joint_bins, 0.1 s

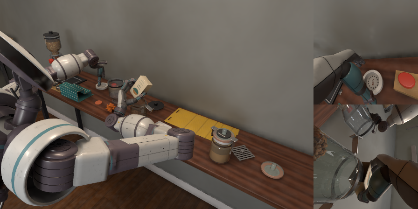R joints 106 27 -102 109 -58 -87 23, 791 28 211, 78 -48 40, 32 86 40, 73, tips 22 11 154, 30 104 155, 6 104 154. L joints 102 49 -58 70 43 -75 51, 947 514 71, 0 0 -100, -83 -56 0, 119, tips 22 14 152, 30 -130 154, 6 -130 154. Torso joints 339. Base. Camera -145 -691 834, 72 46 -53, 55 -84 2

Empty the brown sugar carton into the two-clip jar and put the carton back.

128 128 128 128 128 128 128 125 128 128 128 128 128 128 128 128 128 128 128 128 128 128 128 128 255 128 128 128 128 128 128 128 128 128 128 128 128 128
